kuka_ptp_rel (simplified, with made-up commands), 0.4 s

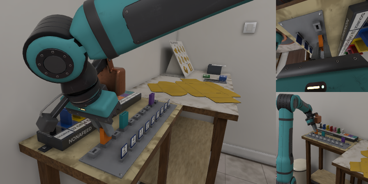R joints -26 8 106 -27 82 124, 642 176 47, -1 -50 -87, 100 0 -1, 11. Camera 415 482 258, 41 -87 -29, -90 -44 4

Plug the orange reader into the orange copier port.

PTP_REL {A1 -0.12, A2 -2.64, A3 -2.26, A4 -1.63, A5 1.17, A6 -8.25}
GRIP(0.5)
